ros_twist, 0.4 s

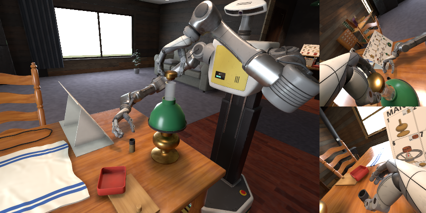R 664 -178 845, -2 86 -52, 100 3 1, 49, tips 13 18 134, 25 83 136, 7 83 135, -11 84 131. L 543 -10 1171, 0 1 -100, -66 75 0, 50, tips 13 -19 134, 25 -85 136, 7 -86 135, -11 -79 132. Base. Camera 1005 504 1317, -57 -72 -40, -79 61 5

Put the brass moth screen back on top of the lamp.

right_twist: {linear: {x: 0.000, y: -0.004, z: -0.032}, angular: {x: 0.04, y: 0.04, z: -0.05}}
right_gripper: {position: 0.049}
right_thumb: {thumb_x: 0.000, thumb_y: 0.000, thumb_z: 0.000}
right_index: {index_x: 0.000, index_y: 0.000, index_z: 0.000}
right_middle: {middle_x: 0.000, middle_y: 0.000, middle_z: 0.000}
right_ring: {ring_x: 0.000, ring_y: 0.000, ring_z: 0.000}
left_twist: {linear: {x: 0.000, y: 0.000, z: 0.000}, angular: {x: 0.00, y: 0.00, z: 0.00}}
left_gripper: {position: 0.036}
left_thumb: {thumb_x: 0.000, thumb_y: 0.000, thumb_z: 0.000}
left_index: {index_x: 0.000, index_y: 0.000, index_z: 0.000}
left_middle: {middle_x: 0.000, middle_y: 0.000, middle_z: 0.000}
left_ring: {ring_x: 0.000, ring_y: 0.000, ring_z: 0.000}
cmd_vel: {linear: {x: 0.000, y: 0.000}, angular: {z: 0.000}}
